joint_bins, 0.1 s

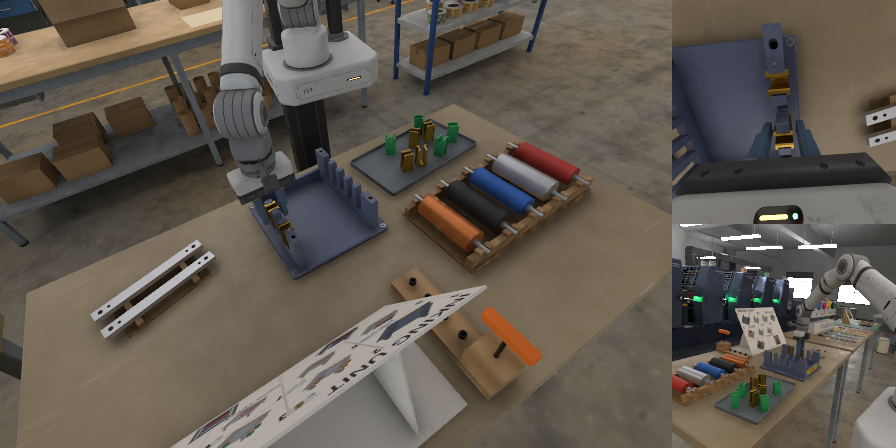R joints 24 52 75 0 53 -35, 659 -265 72, -1 0 -100, 19 -98 0, 33. Torso joints 568. Base. Camera 1176 -272 552, -66 17 -73, 35 93 -9

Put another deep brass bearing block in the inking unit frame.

128 123 128 128 133 126 77 128 128 128 128
